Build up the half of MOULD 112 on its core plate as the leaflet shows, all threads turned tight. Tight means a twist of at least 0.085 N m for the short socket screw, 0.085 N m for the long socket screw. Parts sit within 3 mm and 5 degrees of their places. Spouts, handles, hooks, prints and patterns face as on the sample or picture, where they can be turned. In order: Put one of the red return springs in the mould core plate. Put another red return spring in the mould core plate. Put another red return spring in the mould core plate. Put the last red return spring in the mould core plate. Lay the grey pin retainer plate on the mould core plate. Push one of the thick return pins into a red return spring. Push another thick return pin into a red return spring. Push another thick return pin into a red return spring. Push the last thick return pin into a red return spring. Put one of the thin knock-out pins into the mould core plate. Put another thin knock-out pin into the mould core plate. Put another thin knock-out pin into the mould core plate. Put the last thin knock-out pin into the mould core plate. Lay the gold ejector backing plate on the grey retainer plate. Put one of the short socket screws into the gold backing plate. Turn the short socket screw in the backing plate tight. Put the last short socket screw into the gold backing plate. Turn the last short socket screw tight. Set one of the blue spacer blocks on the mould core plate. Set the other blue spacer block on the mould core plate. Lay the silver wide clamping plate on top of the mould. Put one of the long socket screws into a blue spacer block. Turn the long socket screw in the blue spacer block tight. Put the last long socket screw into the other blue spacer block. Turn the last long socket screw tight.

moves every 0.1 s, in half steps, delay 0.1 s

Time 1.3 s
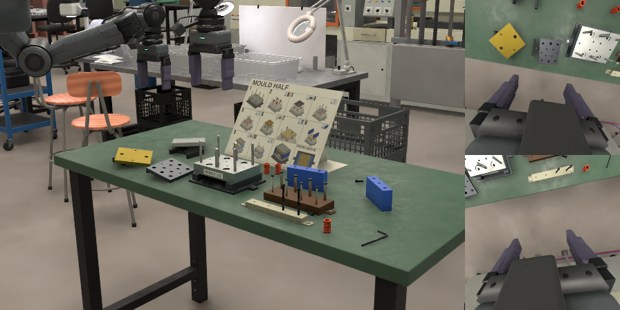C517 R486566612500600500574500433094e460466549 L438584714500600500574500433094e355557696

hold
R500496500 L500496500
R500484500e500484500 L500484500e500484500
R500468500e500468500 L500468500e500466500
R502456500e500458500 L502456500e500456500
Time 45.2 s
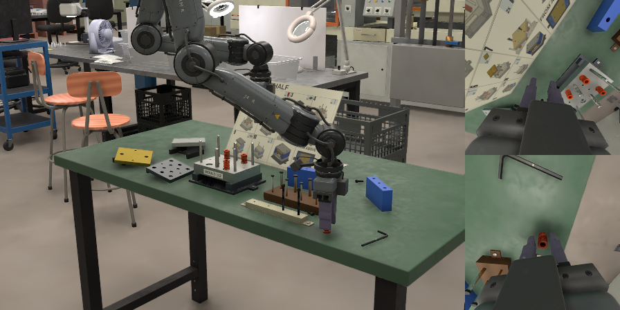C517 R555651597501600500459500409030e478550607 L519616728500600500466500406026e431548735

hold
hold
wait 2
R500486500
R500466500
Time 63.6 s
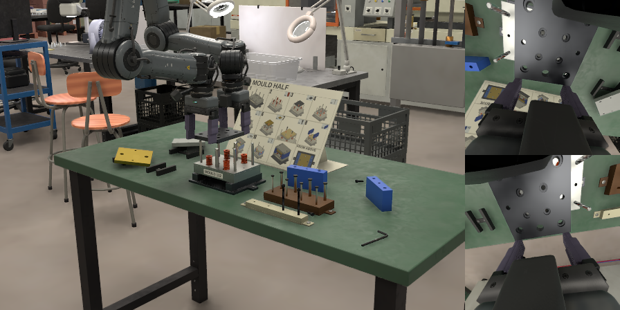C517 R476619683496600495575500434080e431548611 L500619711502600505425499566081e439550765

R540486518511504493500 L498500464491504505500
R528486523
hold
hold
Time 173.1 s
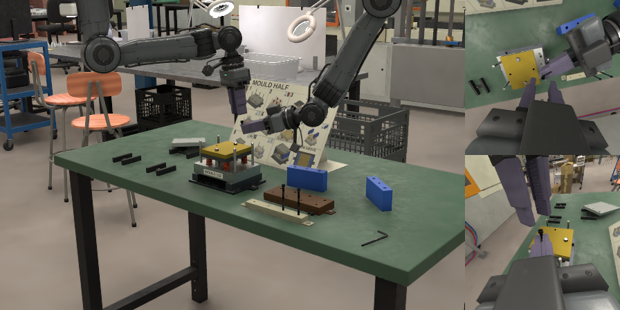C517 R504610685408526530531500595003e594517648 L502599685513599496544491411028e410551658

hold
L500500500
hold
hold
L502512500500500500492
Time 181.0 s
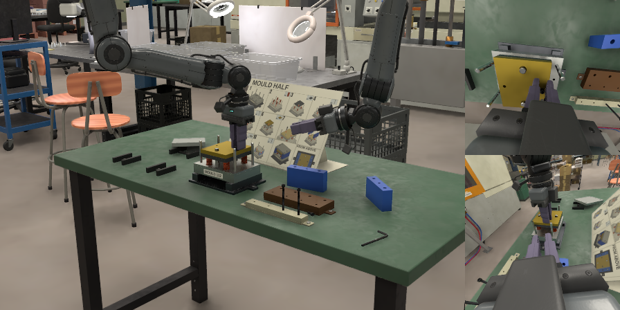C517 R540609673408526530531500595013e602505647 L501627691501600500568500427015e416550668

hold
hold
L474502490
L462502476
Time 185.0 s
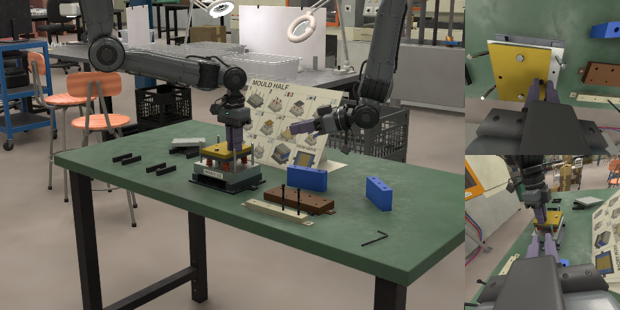C517 R539609674408526530531500595013e602505647 L499628686500600500568501427016e413551667

L524498528
L502498530
L470500502
L458502474
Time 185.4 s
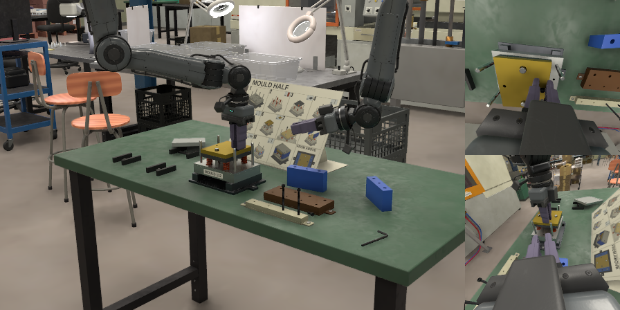C517 R540609674408526530531500595013e602505647 L501627691501600500568500427016e416551668

L480504472
L510504478
L532502498
L538500520
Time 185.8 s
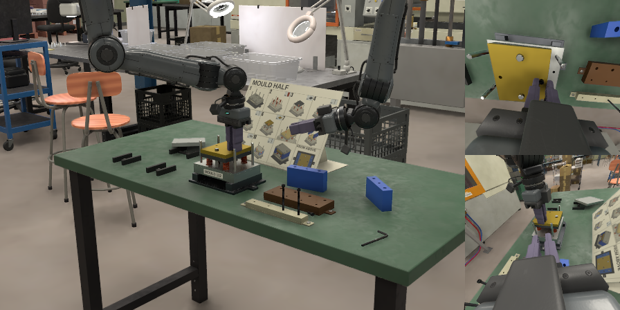C517 R539609674408526530531500595013e602505647 L499628686499600500568501427016e413551666

L530498522
L518498522
L502500508
L494502500
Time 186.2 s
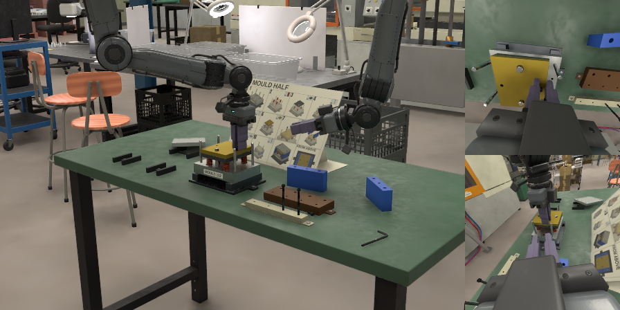C517 R540609674408526530531500595013e602505647 L502627690500600500568500427014e417550668

L498500500
hold
L498500498500500500486
L492500494
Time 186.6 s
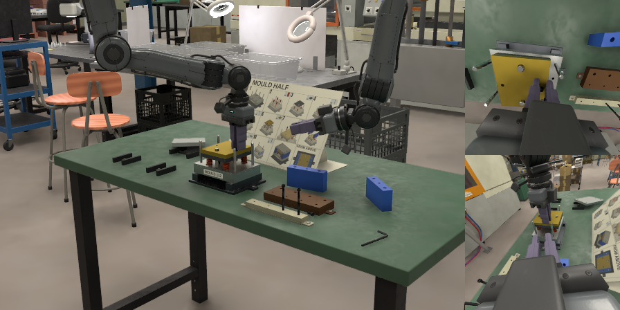C517 R540609673408526530531500595013e602505647 L501627690500600500568500427014e416550668

L490500490500508500500
L492500492500546500500
L496500494498586500500
L494500496498604502500
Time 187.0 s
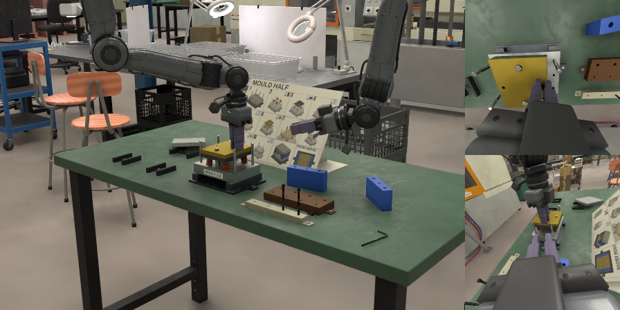C517 R540609674408526530531500595013e602505647 L500627689501600500549500413009e414551668

L494500498500608502500
L496500500500610502500
L498500502502602502500e512494540
L498500502502562500500
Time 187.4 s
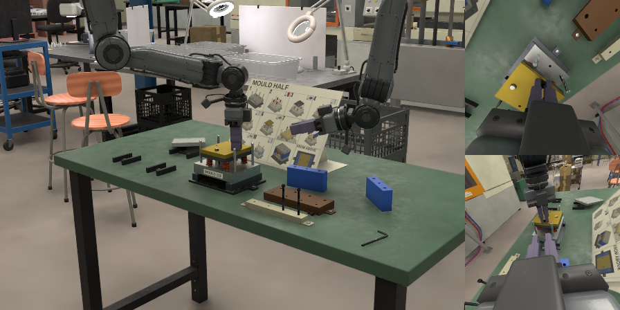C517 R540609673408526530531500595013e602505647 L500627688500600499472499404009e415550673

L498500502500524500500
hold
hold
L500500502500540500500
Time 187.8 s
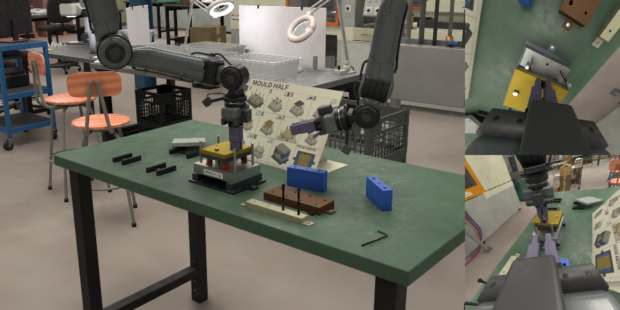C517 R540609673408526530531500595013e602505647 L500627688500600500454500411008e416550677

L500500502500572500500
L500500502502552500500
L500500502502520500500
L500500502
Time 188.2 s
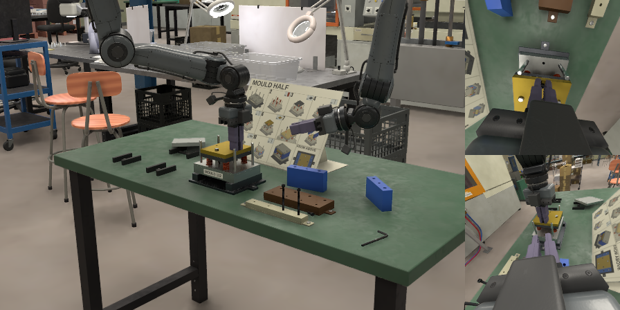C517 R540609673408526530531500595013e602505647 L499627688500600500427500431009e417549681

hold
L500500502500502500510
L500500502500500500505
hold
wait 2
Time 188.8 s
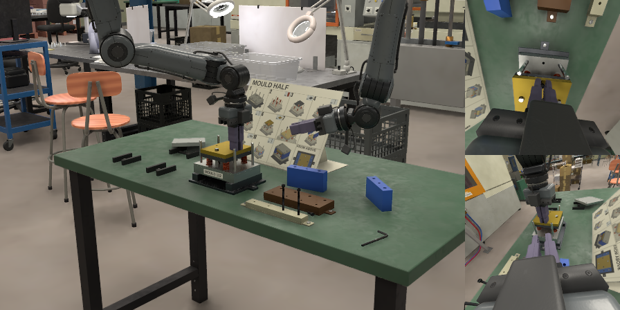C517 R540609673408526530531500595013e602505647 L500627688500600500427500432009e417549681

hold
hold
hold
L500488500
L496476502500496500500
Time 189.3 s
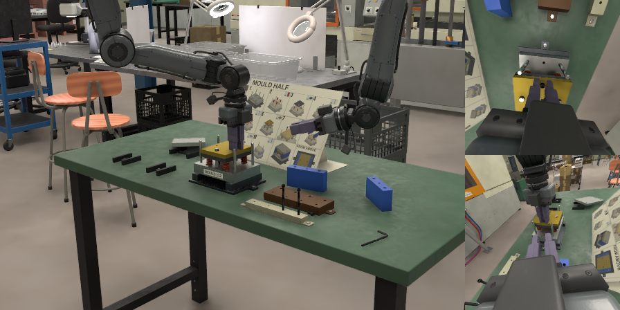C517 R540609673408526530531500595013e602505647 L499627688500600500427500432014e417549681

L484474508500488500500
L466478516500482500500
L440484529500474500500
L420490539500468502500
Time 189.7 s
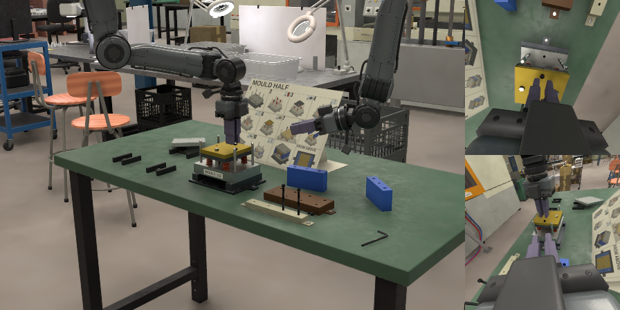C517 R540609673408526530531500595013e602505647 L496622690500600500433500426014e413550676

L410492543500466502500
L410490545500466500500
L408490547500464500500
L408490547500464500500
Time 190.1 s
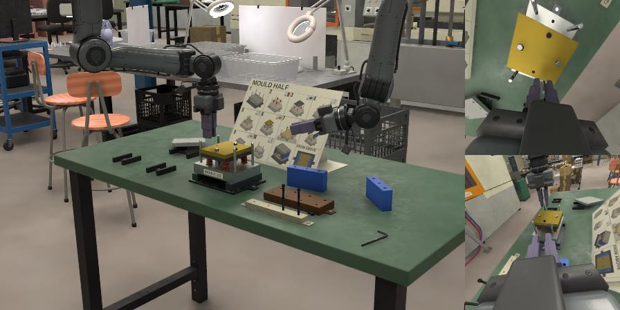C517 R540609673408526530531500595013e602505647 L477620700500600500453500411014e399551668

L408490547500464500500
L408490547500464500500
L408490547500464502500
L408488547502464502500
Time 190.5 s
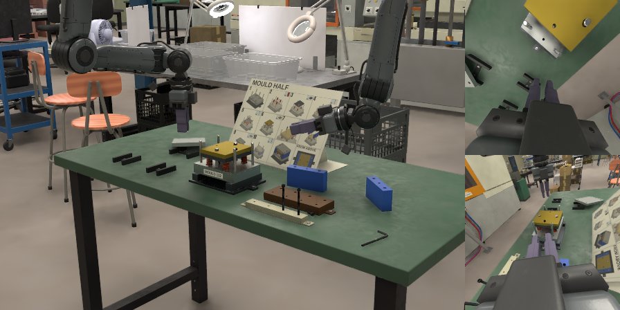C517 R540609673408526530531500595013e602505647 L456617710501600499480499402014e393550656

L410488547502464500500
L408490547500464500500
L408490547500464502500
L412490545500466502500
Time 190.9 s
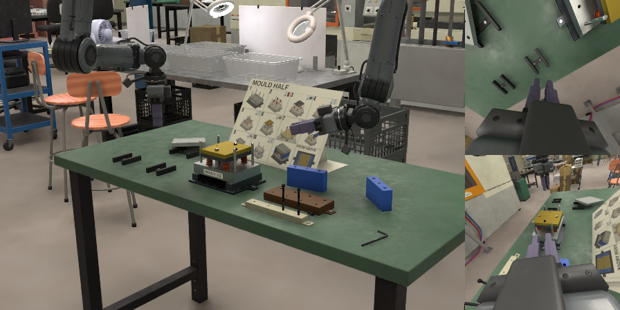C517 R540609673408526530531500595013e602505647 L435615720501600499508499400014e397549647

L426492537500470502500
L446498529502476500500
L468508520502484500500
L486514510500488502500
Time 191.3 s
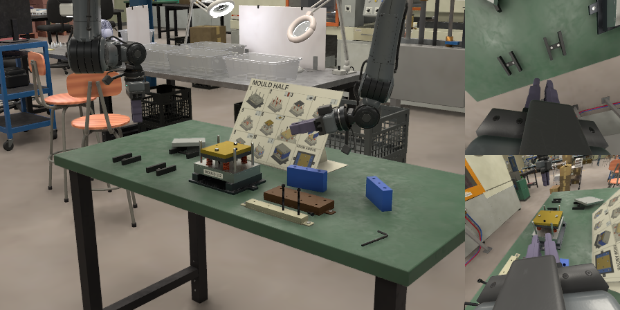C517 R540609673408526530531500595013e602505647 L419614728500600500530500405014e405549647

L496510504
L500504502
hold
hold
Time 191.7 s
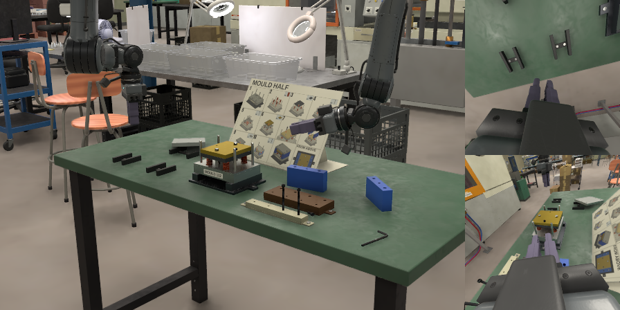C517 R540609673408526530531500595013e602505647 L417616730500600500535500406014e402549648

B500500499
B500500492
B500500479
B499500465
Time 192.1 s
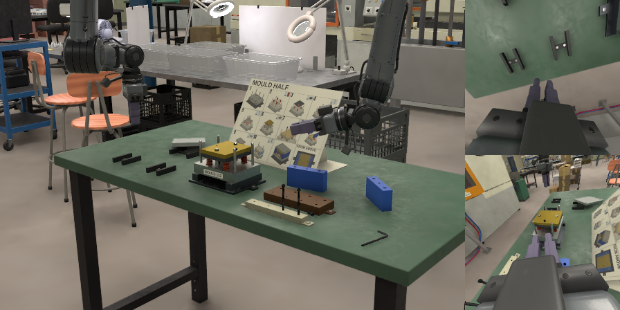C517 R540609672409526532533500594013e602505646 L418616731500600500534500406014e402549649

B499501452
B499501442
B499500435
B498500430
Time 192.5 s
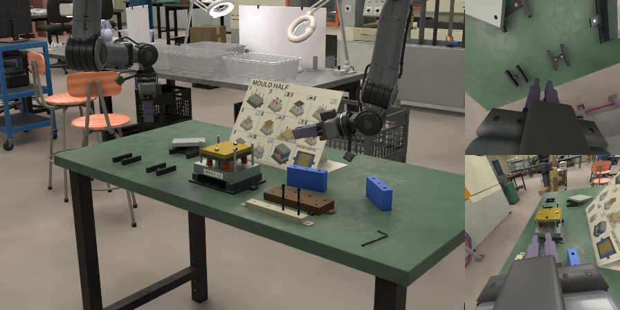C517 R541609660415526546547500588013e599505627 L430616737499600500518500402014e401549657

B498501429
B499501432
B499500438
B499500446
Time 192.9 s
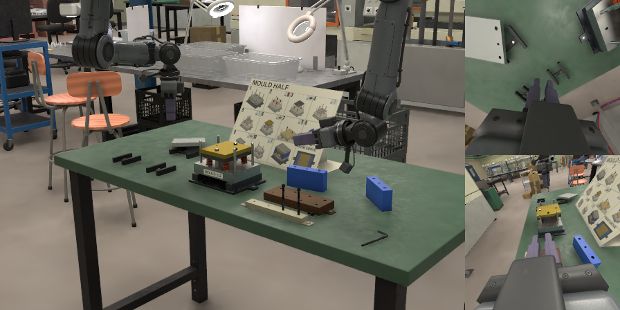C517 R540609644427526563565500576013e590505599 L448616742499600500497500400014e403549671

B499500456
B499500469
B500500484
hold
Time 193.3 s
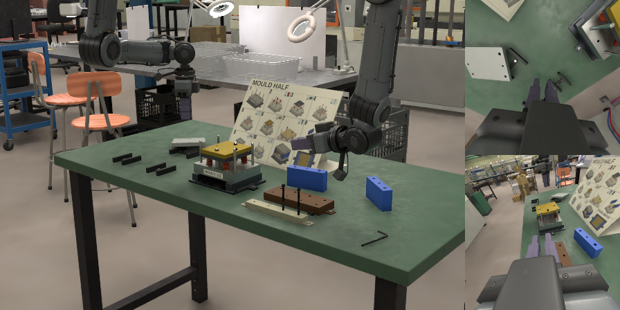C517 R539609634435526571574500567013e581505582 L459616744499600500485500401014e406549679

hold
hold
hold
hold
R501502497496500500532
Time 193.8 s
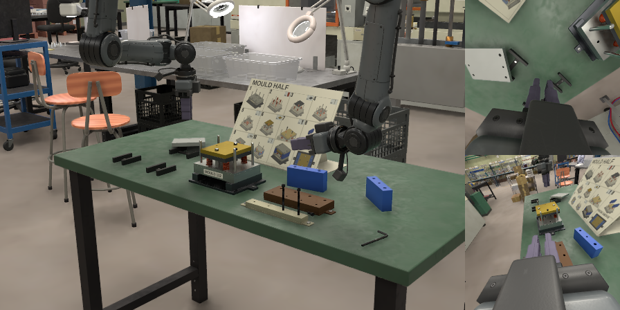C517 R539609635435526571574500567013e580505581 L459616744499600500485500401014e406549680

R503506494489502501500
R508512489480506502500
R508516486473508501500
R510518485468508499500
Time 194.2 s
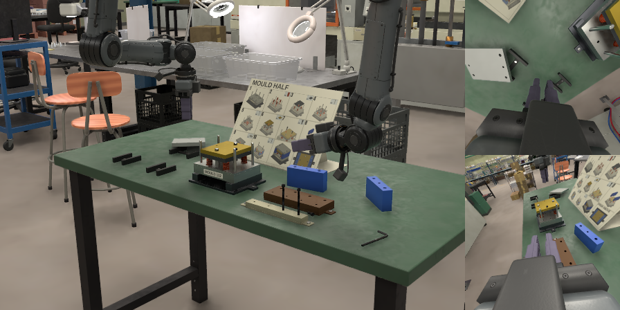C517 R539610633436531570575506566023e580504580 L459616744499600500485500401014e406549680

R510522485466510500500
R508524486466512500500
R507524487466512500500
R506524490465514499500
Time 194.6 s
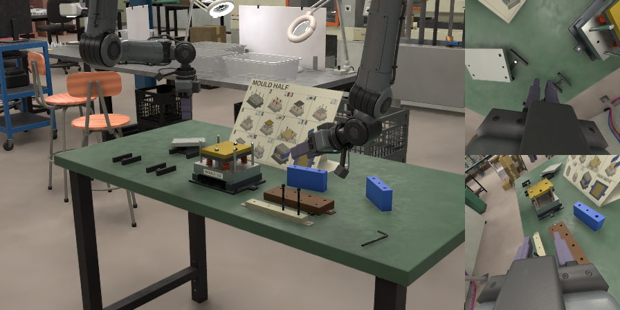C517 R541615630441548565580522556045e582499579 L459616744499600500485500401014e406549680

R507526492465516499500
R504528491467516498500
R504528495469516497500
R503528496469518497500
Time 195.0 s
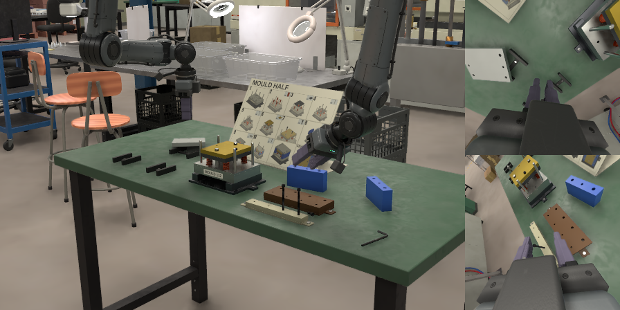C517 R543621628449565556586534539045e583497578 L459616744499600500485500401014e406549680

R504530495469520497500
R504530495470520496500
R505528497470520496500
R503528496470522496500
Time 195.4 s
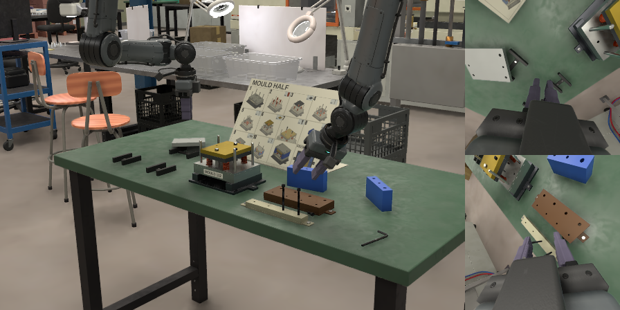C517 R544627627458578546591538517045e582498578 L459616744499600500485500401014e406549680

R503528496471522493500
R503528496473522492500
R504528498475524491500
R504528495474524489500
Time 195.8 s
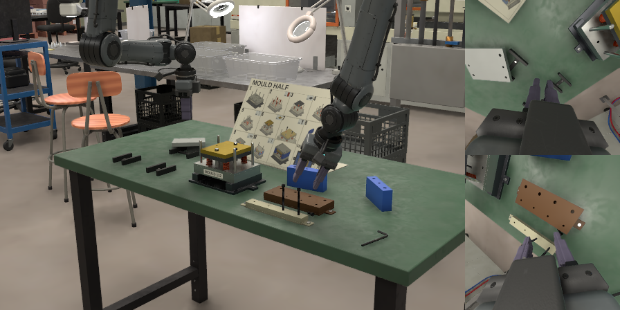C517 R544634626469589534593535493045e579501577 L459616744499600500485500401014e406549680

R503528494474524489500
R504526495475524488500
R504526495477524487500
R504526495477526487500
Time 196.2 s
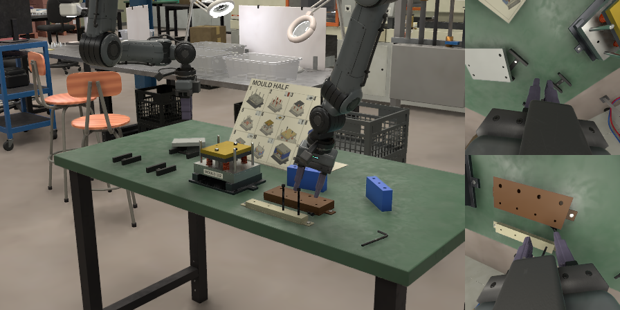C517 R545640625482596520592524469045e574507577 L459616744499600500485500401014e406549680

R504526495479526486500
R504524495481524486500
R504522495482522487500
R504516498488516491500
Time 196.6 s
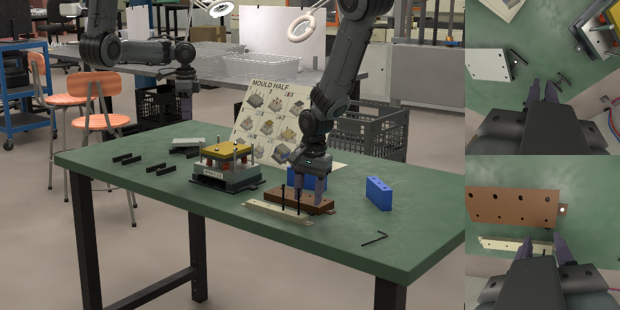C517 R546645624494600507586508449045e568514577 L459616744499600500485500401014e406549680

R502508499492510493500
R501504497
hold
hold
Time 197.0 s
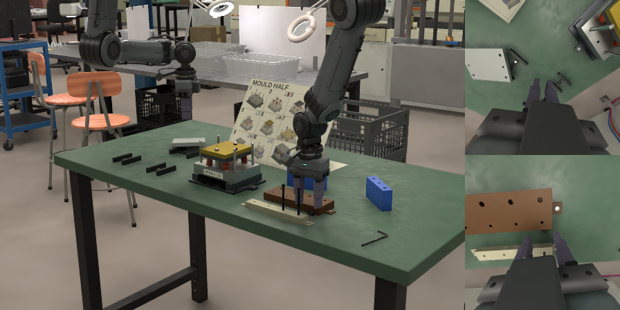C517 R547648624500600500581500442045e564517578 L459616744499600500485500401014e406549680

hold
R498508501500500500491
R500516500500498500500
R500524500
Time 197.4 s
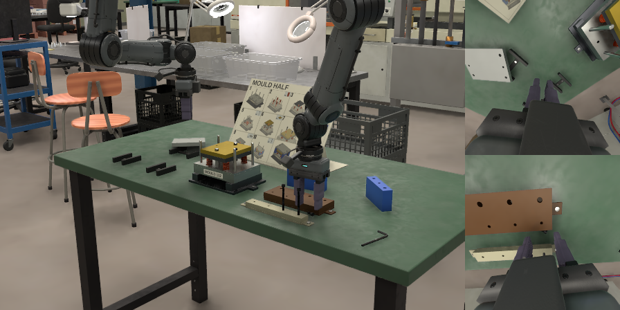C517 R547649624500600500581500442045e564518578 L459616744499600500485500401014e406549680

R500526500500496500500
R500524500
R501518502500498500500
R500510500
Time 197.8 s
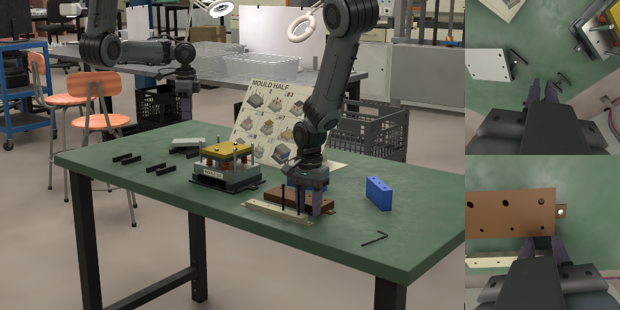C517 R547655624500600500583500444036e562521580 L459616744499600500485500401014e406549680

hold
hold
R500500500500500500464
R500500500
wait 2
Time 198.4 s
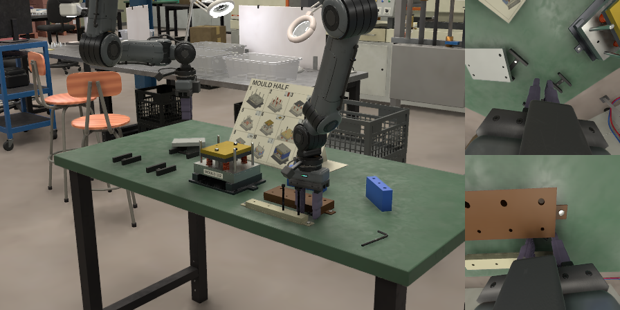C517 R547655624500600500583500444036e561522580 L459616744499600500485500401014e406549680

hold
hold
hold
hold
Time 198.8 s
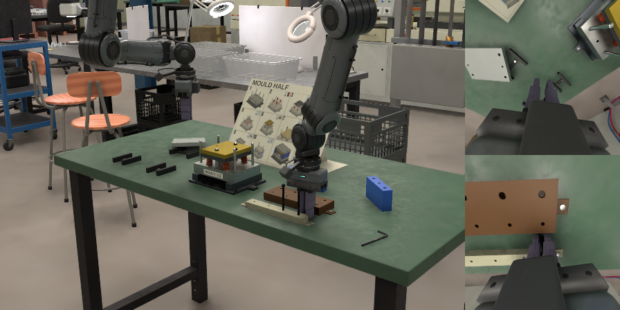C517 R545655622499600499583500445009e561522580 L459616743499600500485500401014e406549680

R511496508
R511492503
R525494491
R542496477
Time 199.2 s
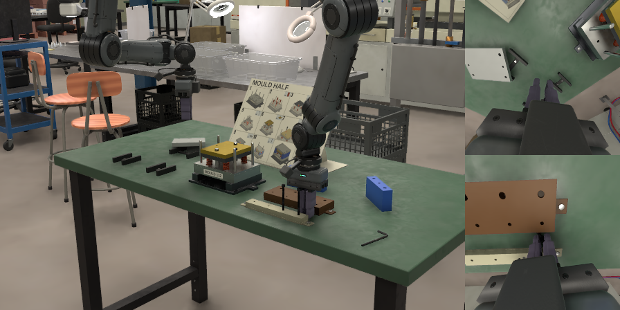C517 R545655622499600499583500445009e561522580 L459616744499600500485500401014e406549680

R557498467
R562500464e529476498
R564500463
R551500460
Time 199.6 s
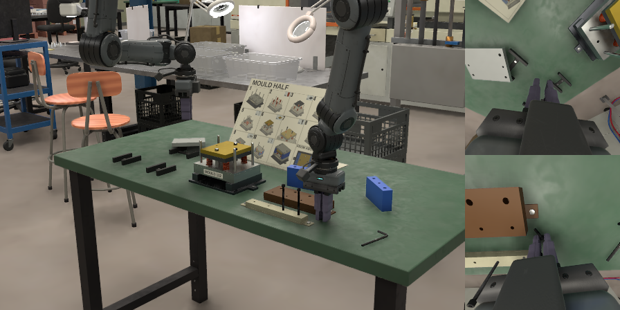C517 R557654614500600500583500444009e566517579 L459616744500600500485500401014e406549680

R531504469
R518506483500500500531
hold
hold
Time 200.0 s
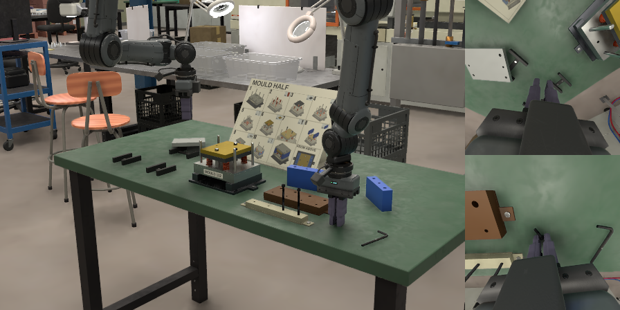C517 R563655608500600500583500444009e568515579 L459616744499600500485500401014e406549680

hold
R500500500
hold
hold
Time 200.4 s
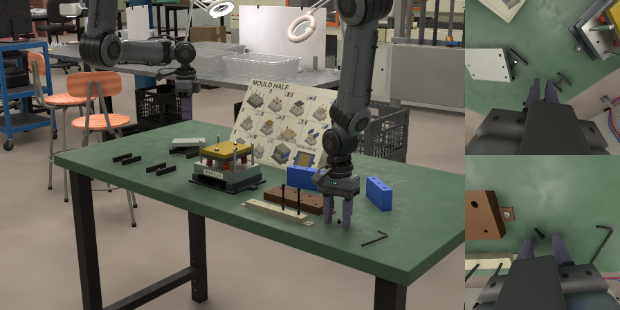C517 R563655609500600500583500444040e568515579 L459616744499600500485500401014e406549680

hold
hold
hold
R500490500
R500482500500498500500
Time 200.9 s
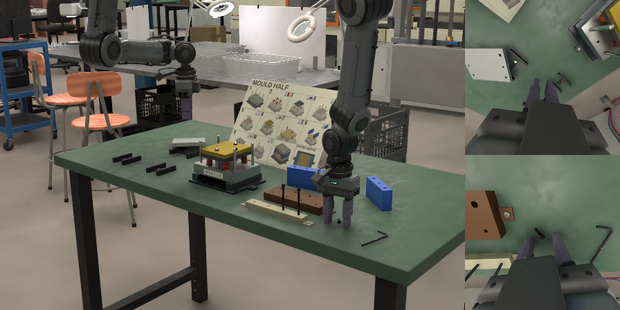C517 R563655609500600500583500444040e568515579 L459616744499600500485500401014e406549680

R500484500500494500500
R502488504502488499500
R501486506500478500500
R502484508500470500486
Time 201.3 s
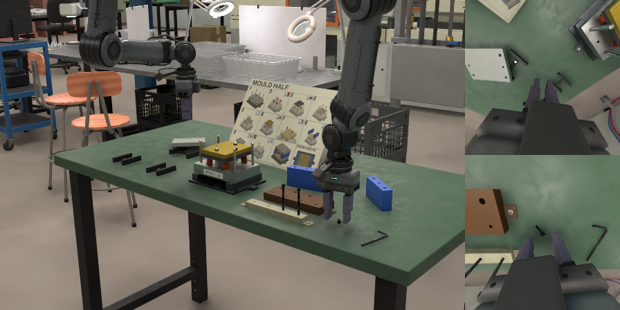C517 R563652609500600500586500448040e571512578 L459616744499600500485500401014e406549680

R506486515500466500500
R506490519500466500500
R506492524500466500500
R505494522500470500500
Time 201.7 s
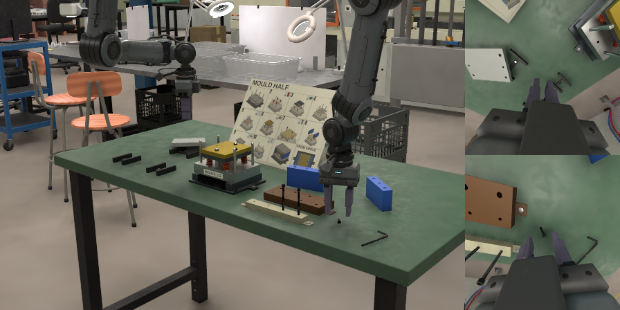C517 R564649612500600500596500471040e575510580 L459616744499600500485500401014e406549680

R504496516500478500500
R502498508500486500500
hold
hold
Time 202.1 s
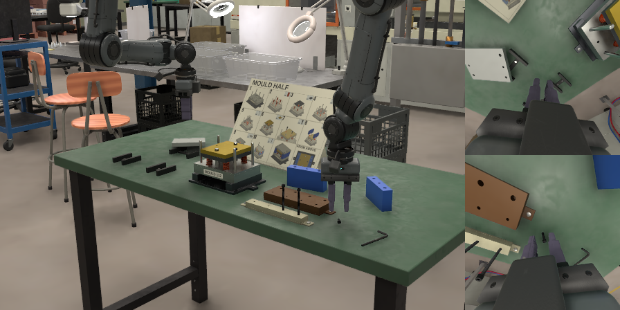C517 R565648615500600500599500489026e577510581 L459616744499600500485500401014e406549680

R500500500
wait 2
R500508500500500500491
R500518500500498500500
R498524501
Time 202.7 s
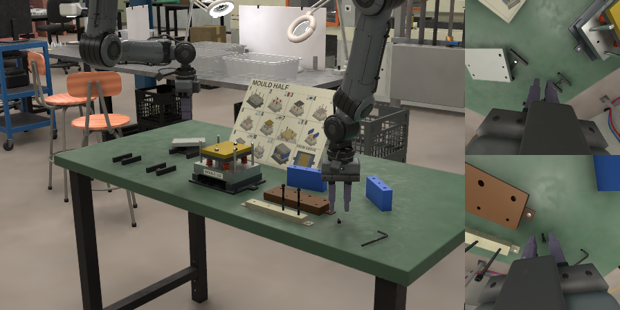C517 R565649616500600500599500489026e576511582 L459616744499600500485500401014e406549680

R498526501500498500500
R500524500
R500520500
R501510502
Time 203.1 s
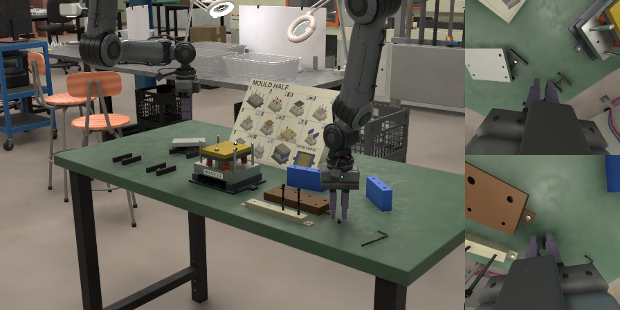C517 R565654616500600500600500490017e573515583 L459616744499600500485500401014e406549680

hold
hold
R499500498500500500483
hold
